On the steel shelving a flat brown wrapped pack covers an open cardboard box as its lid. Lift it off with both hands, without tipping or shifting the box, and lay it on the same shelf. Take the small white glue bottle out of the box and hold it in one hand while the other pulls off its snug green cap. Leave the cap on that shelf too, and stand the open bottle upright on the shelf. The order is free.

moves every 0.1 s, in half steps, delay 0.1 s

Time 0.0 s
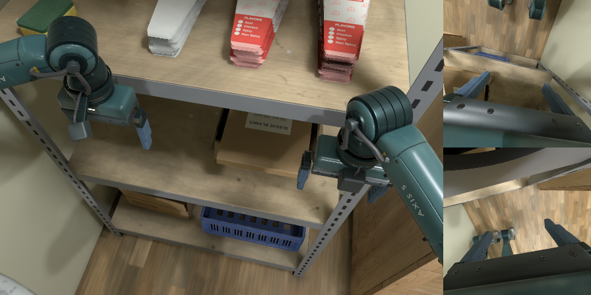C558 R547646318500600500598500478110e571603247 L449637340501600500403501522110e378594318

hold
R500504500 L500504500
R500512500e500512500 L500512500e500512500
R500526500e500526500 L500526500e500526500
R500538500e500538500 L500538500e500538500
R500546500e500544500 L500546500e499544501
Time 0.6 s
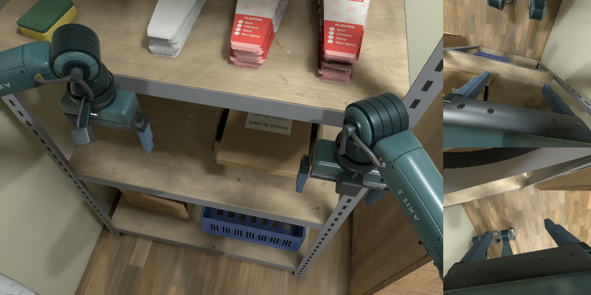C558 R547650318500600500598500478110e571606247 L449641340501600500403500522110e378597318

R500550500e501546499 L500550500e499546501
R500546500e500542500 L500546500e500542500
R500546500e500542500 L500544500e500544500
R500544500e500544500 L500544500e500544500
R500544500e500544500 L500544500e500544500
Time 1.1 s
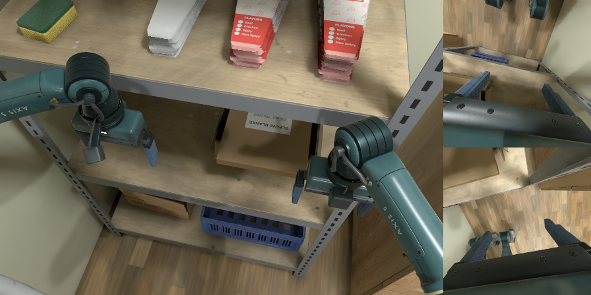C558 R547662318500600500598500478110e571617247 L449654340501600500403500522110e378609318

R500542500e500544500 L500542500e500542500
R500538500e500540500 L500538500e500540500
R500538500e500538500 L500538500e500540500
R500540500e500540500 L500540500e500540500
R500540500e500540500 L500540500e500540500
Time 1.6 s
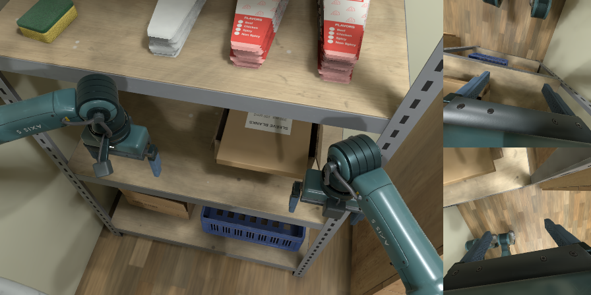C558 R547673318500600500598500478110e571628247 L449665340501600500403501522110e378620319

R500538500e500540500 L500538500e500540500
R500540500e500540500 L500540500e500540500
R500540500e500540500 L500540500e500540500
R500536500e500538500 L500536500e500538500
R500526500e499534501 L500526500e501532499
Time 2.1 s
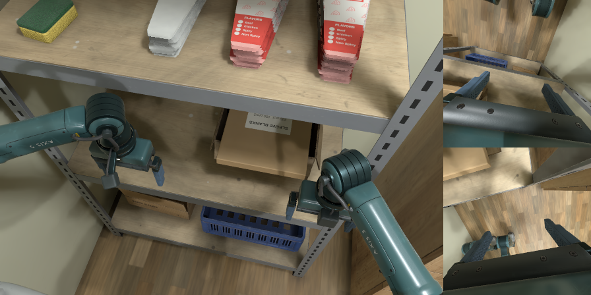C558 R547684318500600500598500478110e571639247 L449675340501600500403500522110e378630319

R500514500e499522501 L500514500e501520499
hold
L500500500
hold
hold
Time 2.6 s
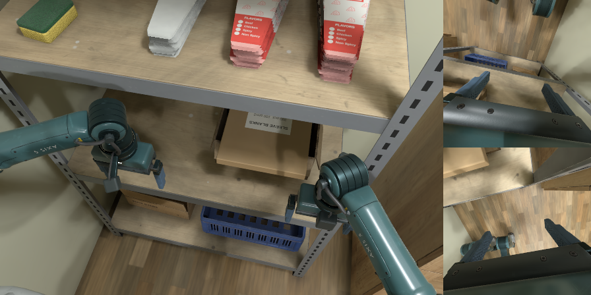C558 R547686318500600500598500478110e571644247 L449678340501600500403501522110e378635318

R500504500501500501470
R494510500504506504500
R490520501509512510500
R483538502519520521500
R479552503527528527500
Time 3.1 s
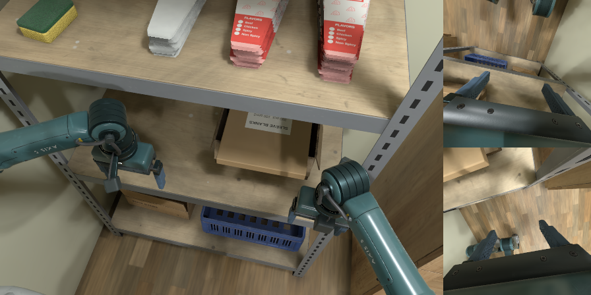C558 R546689318495600506596507473084e572645245 L449678340501600500403501522110e378635318

R476562503531532531500
R477570502532534533476
R483578499534536531500
R487584498534536529500
R495586494533530524500
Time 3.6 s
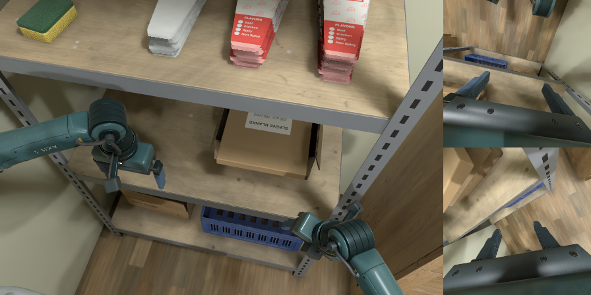C558 R540708318475589539578542453063e577656228 L449678340501600500403501522110e378635318

R503582492529526520500
R506566492521518514500
R505544493512510508500
R503522497
hold
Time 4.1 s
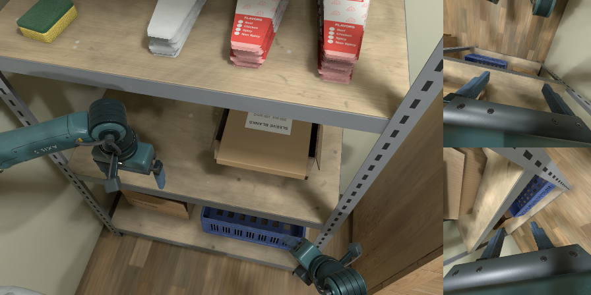C558 R541724317473576559562561451056e577661216 L449678340501600500403501522110e378635318

R501500501
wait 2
L501502499
L509504498500498497500
L517506495499496493500
L526510493496492490500e503502500
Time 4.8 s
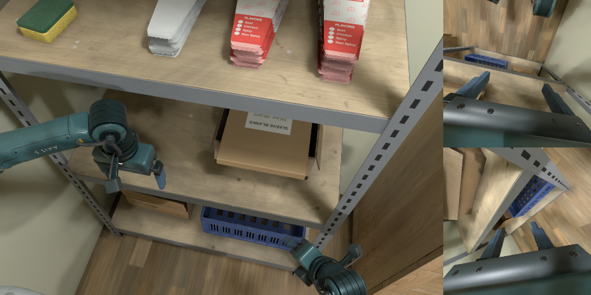C558 R541725317473576559562561451056e577661216 L450678340501600500402501522110e378635318

L535514488495490486500e506500500
L545516484492486483500e506502500
L552518480493484480500e507504502
L561520478490480477500e508506503
L567518472486478472500e508506503
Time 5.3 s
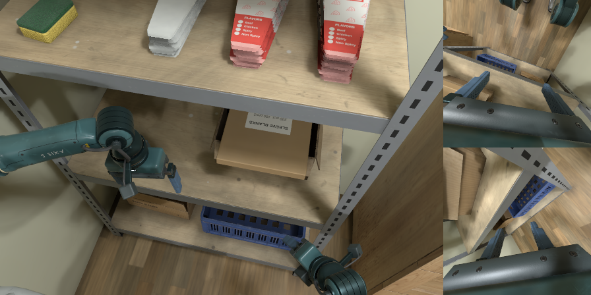C558 R541725317473576559562561451056e577661216 L460682337515599496402515511110e380636319

L572516470482474471500e508508503
L577514466479470471500e511510503
L581510465475466469500e511510503
L584508462471464467500e511510503
L584502462465462467500e514510504
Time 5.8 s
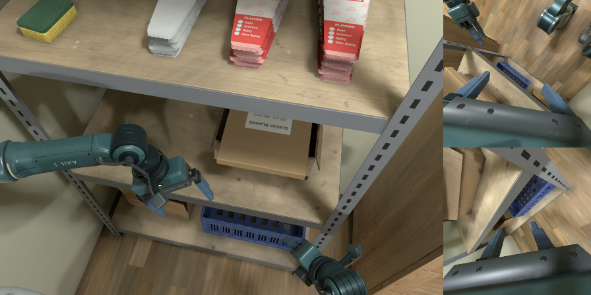C558 R541725317473576559562561451056e577661216 L480686328542590486410539482110e383638320

L583498463459458467500e515516505
L582492466454454466500e512518505
L578488470451452466500e514514504
L575486476446452468500e515510502
L569482484441452467500e517516504
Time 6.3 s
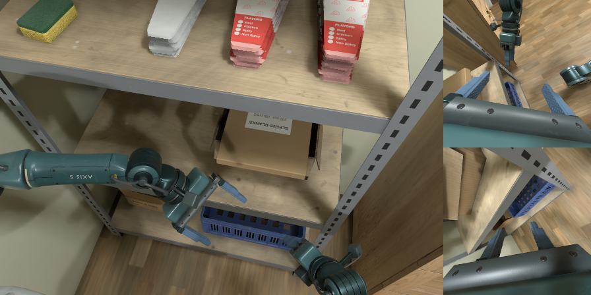C558 R541725317473576559562561451056e577661216 L501685318573565479440545434110e387641321

L561480493438450467500
L554482503436448468500
L545484511435448470500
L534486523432448470500
L524492530432450470500e515520502
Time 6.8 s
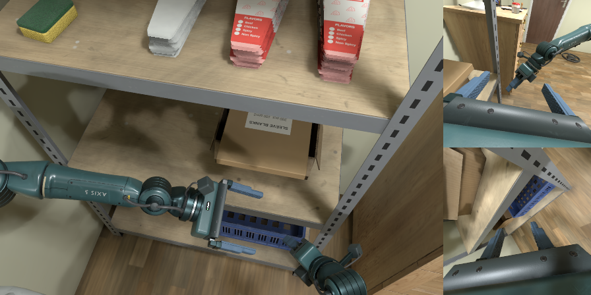C558 R541725317473576559562561451056e577661216 L517680317594532490488505401110e392645321

L512500537434450468500e520518501
L502504541436450468500e517516501
L492510545439450469500e517516501
L482516549442450469500e518514500
L472522547446452468500e518516500
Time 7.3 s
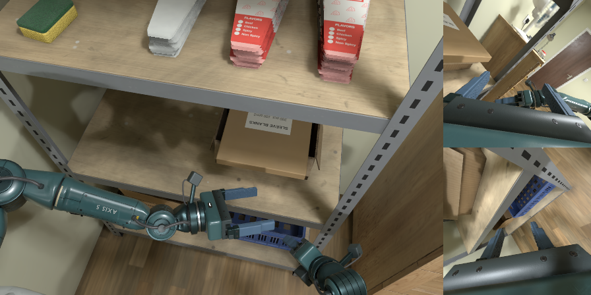C558 R541725317473576559562561451056e577661216 L520681327597508523524445420110e397649321

L462526545451452469500e516516499
L457528542456454469500e520514498
L453530537462456470500e517510498
L447528534466458471500e513512499
L445528528470458473500e514510498
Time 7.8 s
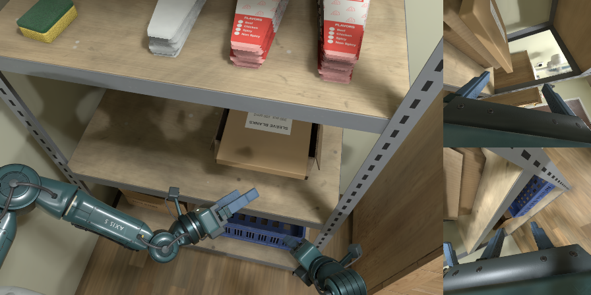C558 R541725317473576559562561451056e577661216 L510688338580501560528411464110e401653321

Re500496500 L445526523477462475500e514510495
L445526517481466476500e510514499
L445518514486468478500e511506498
L451520509488470481500e510506499
L459514508491476484500e507508499
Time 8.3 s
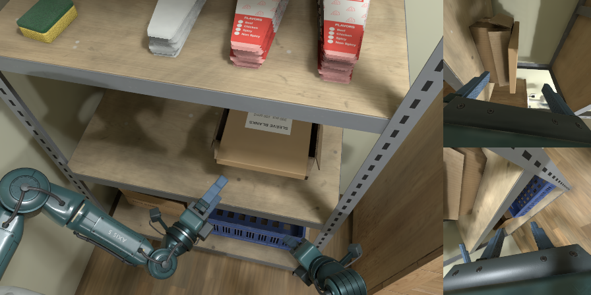C558 R541725317473576559562561451056e577661216 L495695344556501583513401492110e404656321

L462510505494480487500e509506498
L467512503496482490500e507504499
L476506500498486491500e509504498
L482504500497490494500e504504499
L490504501497494497500e500504500
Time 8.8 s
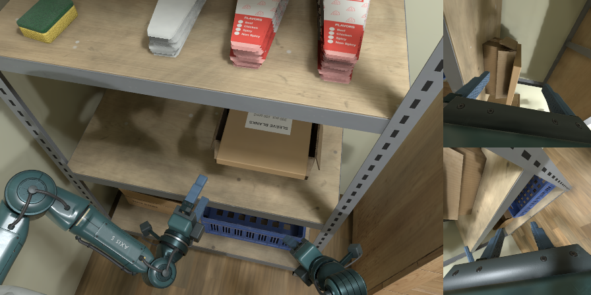C558 R541725317473576559562561451056e577660216 L486697345541500591502400499110e406657320

hold
hold
hold
hold
R493498504501502504500
R478492512504506513500
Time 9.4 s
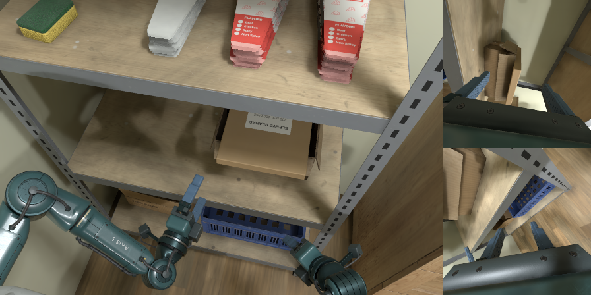C558 R541725317473576559562561451056e577661216 L484698345538500592500400500110e406657320

R462484521506510524500
R449474527507514534500
R436464534509518546500
R423456537508520557500
R417448540506524567500e497516530
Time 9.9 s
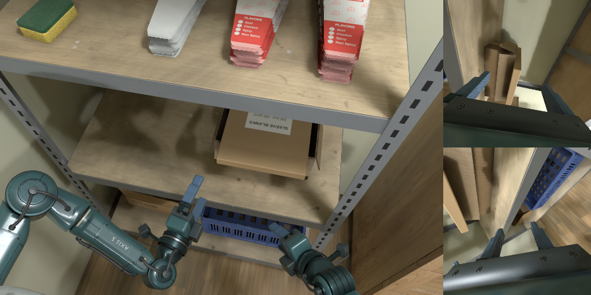C558 R528718324460561568534579449056e577661220 L484698345538500592500400500110e406657320

R416436541504526580500e497522530
R417428540501528591500e495524534
R429420540496530598500e494526535
R440418538495530605500e492532536 L500502500
R454416533491530613500e490536536
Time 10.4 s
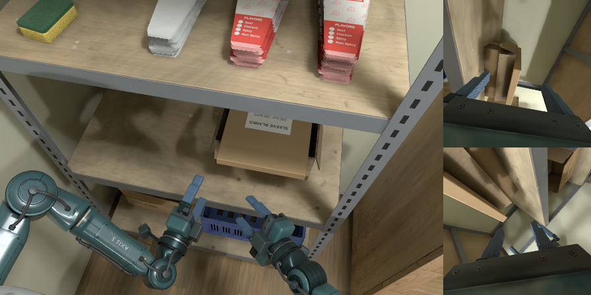C558 R508700335446521581456576451056e576667228 L484698345538500592500400500110e406657320

R476424530488530618500
R497436527485530621500
R517450522485528621500
R535468517488530618500
R546488509490530617500
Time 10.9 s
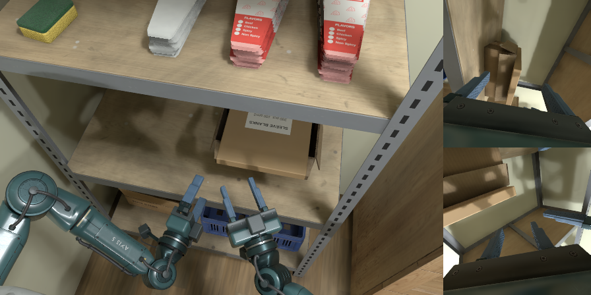C558 R506683342471481594406486468056e573677237 L485698345538500592500400500110e406658320

R554506503490530611500
R557520497490532603500
R554532491492532593500e480542510
R550542484496530582500e480536507
R544544480496530571500e481534503
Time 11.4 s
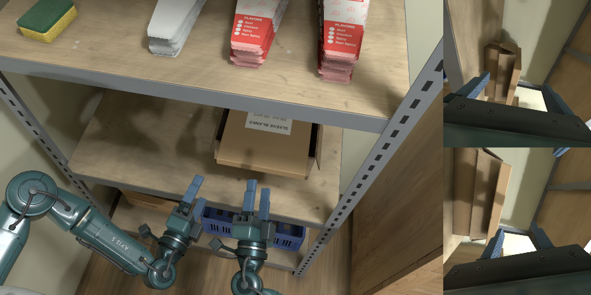C558 R520687341519482597454412493056e567690240 L485698345538500592500400500110e406658320

R535544476497528559500e483532502
R528538477498524548500
R519530483498518534500
R513520488499512523500
R507510493499506511500
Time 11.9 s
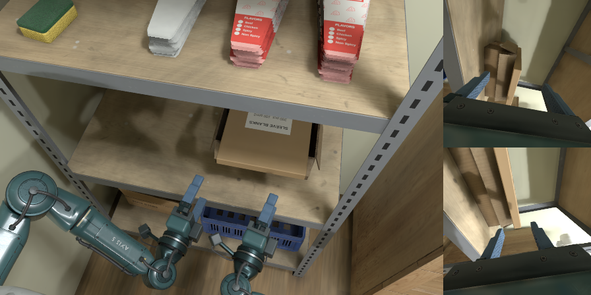C558 R527697336543498590497400500056e563698240 L485698345538500592500400500110e406658320

hold
hold
R505500506 L510500505500500500460
R513500515 L522500512500500500460
R524500527 L540500520500500500460
R531500534 L554500530501500499460
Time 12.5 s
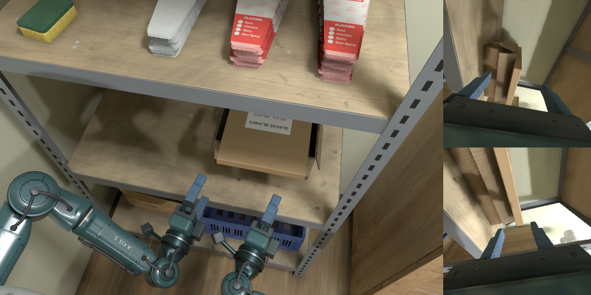C558 R529698337544500590500400500056e563698240 L487698346538500592500400500100e407658320

R536502540 L563500534501502499465e542510487
R537502544e504496502 L566498537e545506484
R537500547e501488516 L563496540
R531502550499502501500e499488523 L554498545
R524500551 L537500550
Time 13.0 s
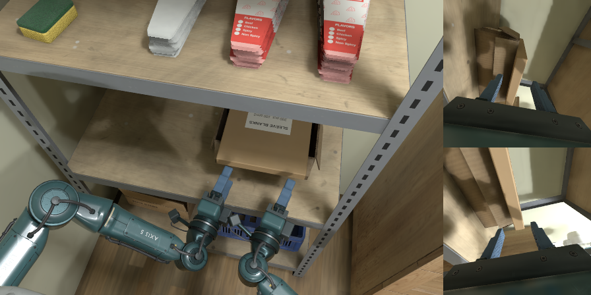C558 R539698347544500590500400500056e564696242 L503698355539499592499400499056e418660317

R517500552500500500500 L523500549
R512500549 L514500549
R509500546 L510500544
R507502534 L507500534
R503500521 L503500521
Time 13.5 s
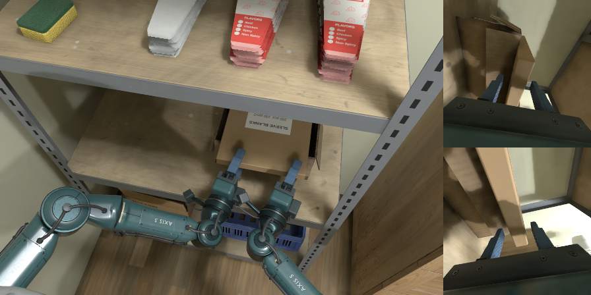C558 R543698361545500589500400500056e561696250 L509698368539499592500400499056e421663315

R501500510 L501500510
hold
hold
R499500499500500500460 L500500500500500500460
R500500497500500500460 L500500500500500500460
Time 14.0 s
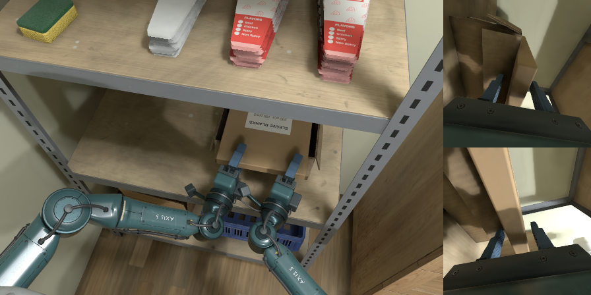C558 R544698364545500589500400500056e560696251 L510698371539500592500400500056e422664315

R501500499500500500460 L500500500500500500460
R500500500500500500460 L500500500500500500460
L500500500500500500463
hold
hold
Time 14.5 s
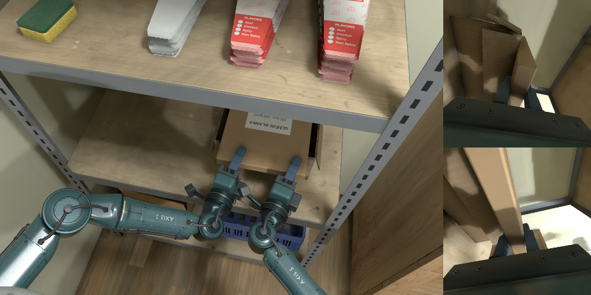C558 R544698363545500589500400500026e560696251 L510698371539500592500400500026e422664315

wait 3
R500498500 L501492501
R500490500 L501482501
R500474500500500500500 L500466500501500499500e500476503
R497460500504500499500e505484506 L497454500506498497500e497470503
R483454502507498496500e503488506 L484450501e487472506
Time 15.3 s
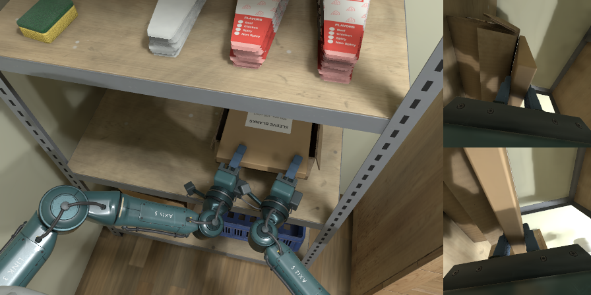C558 R544695364545502589501400501025e561695252 L510695371539502592501400502026e421662315

R464462505506496497500e489496518 L463456501507496496500e471474513
R437480508504494499500e477510529 L436472501506494497500e452478519
R416488508504492496500e468516537 L416482500506492497500e440480520
R402496511503492497500e460520542 L401492501504490496500e430482520
R392496511503490497500e452520546 L392492500504490496500e424482517
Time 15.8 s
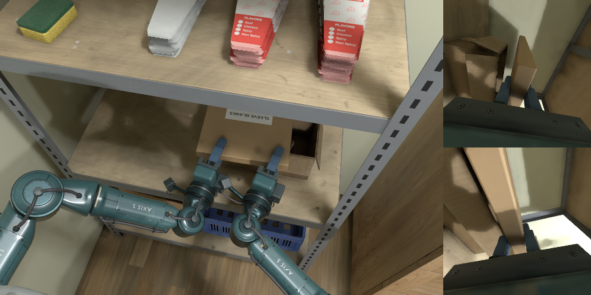C558 R529689366541500591501400499025e557695257 L495688371534500594501400500026e411654319

R389498511503490497500e447520545 L388492499504488496500e423484513
R389500511503488497500e443520544 L388494499504488496500e422488509
R389498511503490497500e440516544 L390494500504488496500e422488503
R389498511503490497500e435514545 L390492500506490497500e419488500
R389498511504490499500e434510541 L390492500506490497500e420490494
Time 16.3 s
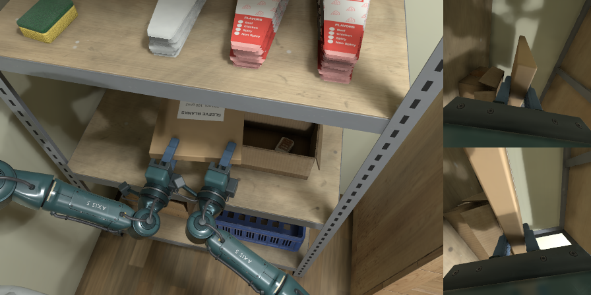C558 R500689369532500595501400500025e543700270 L465688372525500597501400500026e390649322

R393502510503490497500 L394498499503490497500e417508491
R413518508501490499500 L412512498503490497500e425528492
R437538505501492499500 L438532497503492497500e452538495
R466558501499496499500 L466554498500496497500e473556497
R486572499e492514497 L489568499e492566500
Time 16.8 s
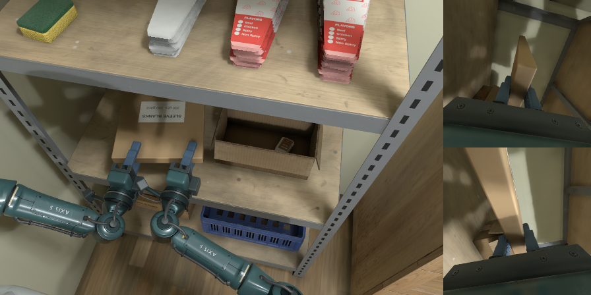C558 R478694372524501597501400500025e528702278 L443693372518501598501400500026e370652320

R497582500497500497500e491530484 L497578500497500497500e507564502
R500584500496500498500e488536478 L501580499e518554502
R500586497e487530480 L501580499497500497500e516558499
R500580497499500499500 L501576499499500499500e507566493
R499562499499500499500 L500556497e503554492
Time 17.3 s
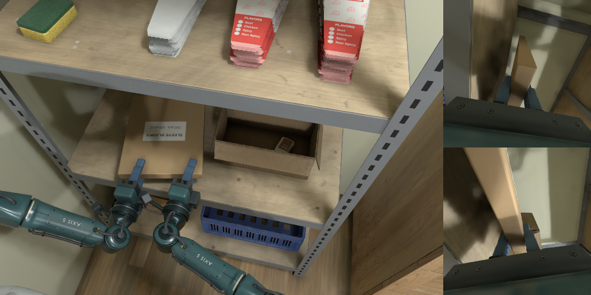C558 R477716372524505597501400505025e524709274 L442716372518505598501400505026e371667320

R499538499 L499534499500500497500e506534495
R500518497501500499500 L501514499
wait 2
R500500500
hold
R500506500 L501500499
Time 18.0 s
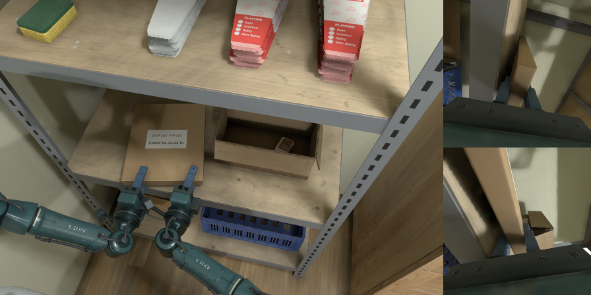C558 R477724372524506597501400506025e522711273 L442723372517506598501400506026e372675319

R500510500 L501506499
R500514500 L501508499
R500514500 L501508501
R500516500 L500510500
R500502500500500500500 L500498500500500500500
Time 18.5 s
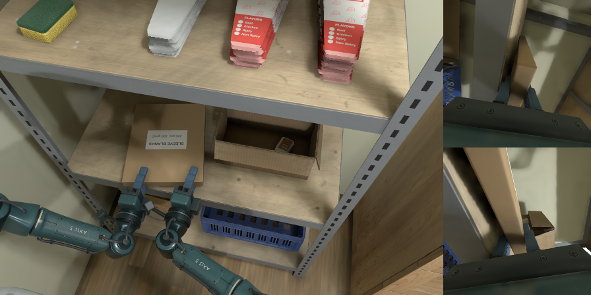C558 R477725372524505597500400505025e522712272 L442724372517505598500400505026e372677319

hold
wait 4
R500502500497500500500 L500498500499500499500
L501496499
L502498496499500499510
L501494486499500499509
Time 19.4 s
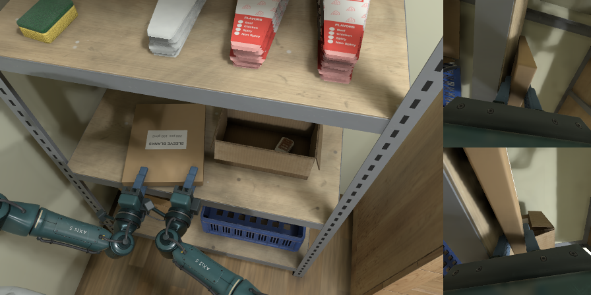C558 R477724372524505597500400505025e522712272 L442724372517505598500400505026e372677319

L500496470
L500498446
R501500501 L501496429
R501496504492500500500 L501488424e490518492
R503490506484502501518 L501478429e488518492
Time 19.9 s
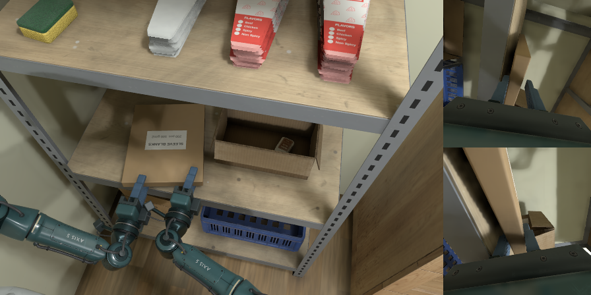C558 R477725372524505597500400505026e522712272 L442723362517505598500400506035e371678318

R501488507476502500500 L500474441e493512495
R501484510473500500534 L504474456e496512496
R501490513469500498500 L508480474
R501496516465500500500 L512488486500502500500
R502504514462500499500 L514492495
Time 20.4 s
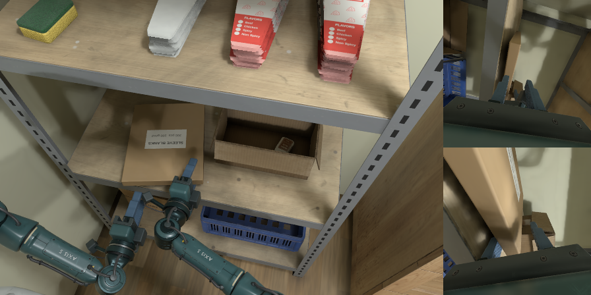C558 R477721374524523594500403524059e523708276 L443717348517506598499400506035e369681317

R501508513462500499500 L514492498
R502506511462502499500 L514492498
R501502507465502500500 L514492498
R502500490473500500500 L514492498500502500500
R501496472482500500500 L514492498
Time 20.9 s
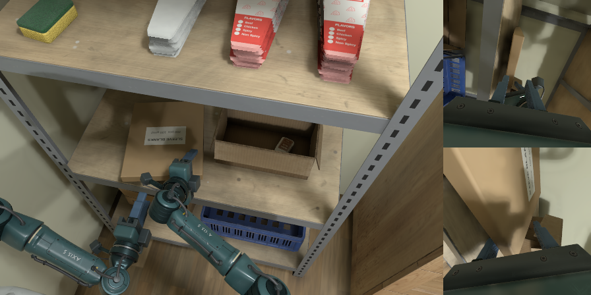C558 R477722377524553581500416554066e519701282 L447714347518506598499400506035e372681318

R501494456 L514492498
R504494448496502501500 L511492498
R515490451495508510500 L513492496501502501500
R527482465496516520524 L513492496
R545478481494524532500 L513494499
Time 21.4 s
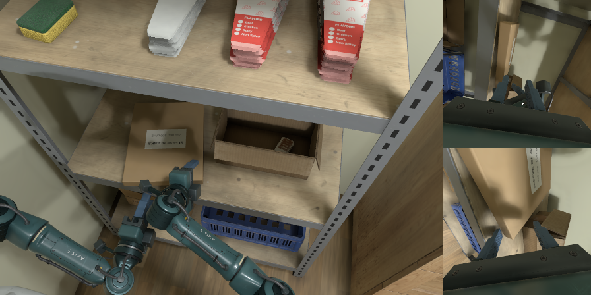C558 R478720366524561576504422562066e523703280 L450712346520505598500400506035e375681318

R558474496491530541500e526496493 L510494499
R562470503489532545500 L511494498
R561468505489532545500 L511494498
R559468506489534545500 L511494498500502500500
R562466506489534545500 L511494498
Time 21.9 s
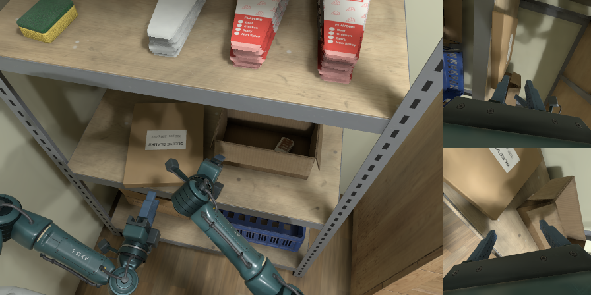C558 R492713364518574565546435561090e529702277 L453710346520505598500400505035e377681319

R563466505489534545500 L511494498
R562464503491534546500 L511494498
R558466507491534543500 L510494499
R555466510491534541500 L510494499500502500500
R553470523490538536500 L509494498e508490503
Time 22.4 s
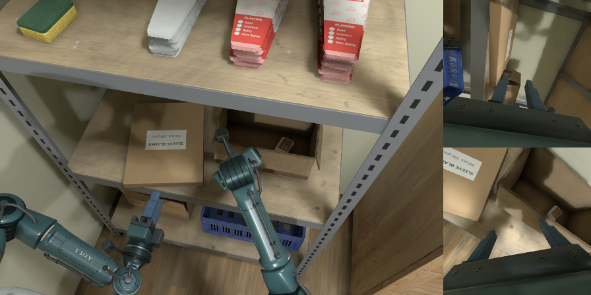C558 R509704365503584555584468545090e532700278 L456709345521505598500400505035e379681319

R550472538490544531510 L506496497
R545476559488550522500
R540480571486552515500 L500500500
R535484571490548509500
R531486564491544508500
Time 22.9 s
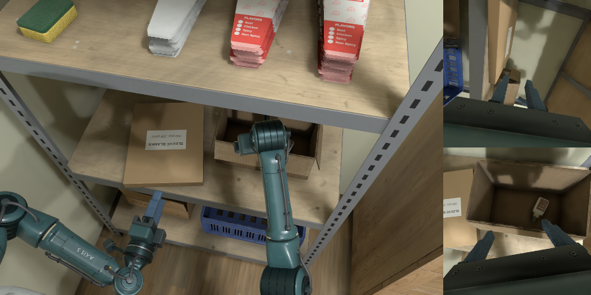C558 R521697377500589545600496508100e527686287 L457708345522505597500400505035e381680319

R524488551491536505500
R518488538494526503500 L500500500
R512494522497516500500
R507498510
hold
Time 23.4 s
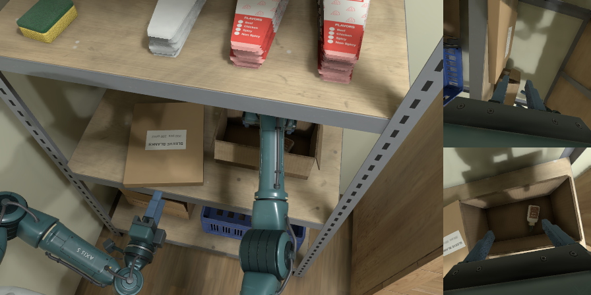C558 R527695389507593537598501479100e517663296 L457708345522505597500400505035e381680319

hold
hold
R500506500e504512499 L500506500e500508500
R500520500e503526500 L500522500e500522500
R500538500e501540499 L500538500e500538500
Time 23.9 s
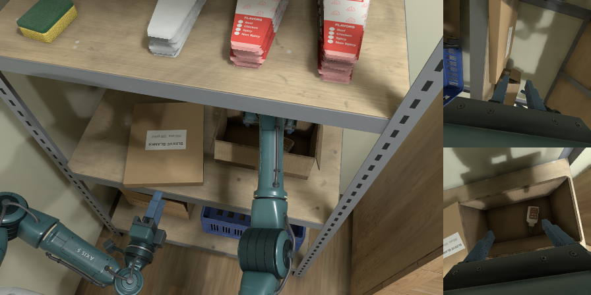C558 R527696389508592538598501479100e517663296 L458709345522505597500400505035e381681319

R500548500e500548500 L501548501e499546499
R500552500e501552499 L500552500e500548497
R500546500e501546499 L500546500e500544500
R500536500e500538500 L500536500e499538501
R500518500e499522501 L500518500e499522501
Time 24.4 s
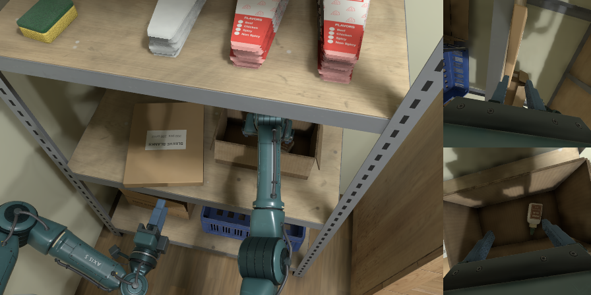C558 R527708389508592538598501479100e517675296 L457722345522505597500400505035e381692319

hold
hold
hold
hold
R511506503501502499484
R525512507503502494500
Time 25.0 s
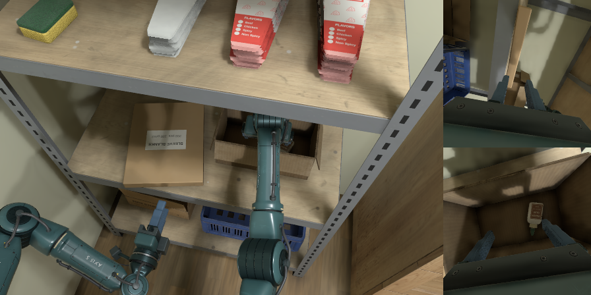C558 R527709389508592538598501479100e517678296 L457723345522505597500400505035e381695319

R546522512505504488500
R560530516507506483500
R559536514508506485500
R546538512508506488500
R526544508
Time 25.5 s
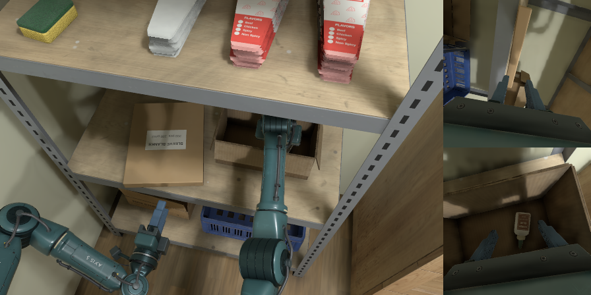C558 R539715392519589541596492475084e518678295 L457723345522505597500400505035e381695319

R511544503500502497500
R503536500
R500522500
R500512500
hold
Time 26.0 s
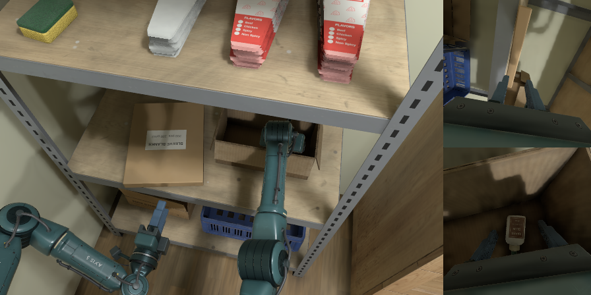C558 R543725393522588542596489473084e517679296 L457723345522505597500400505035e381695319

hold
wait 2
R500502500
R500506500
R500510500
R500500500
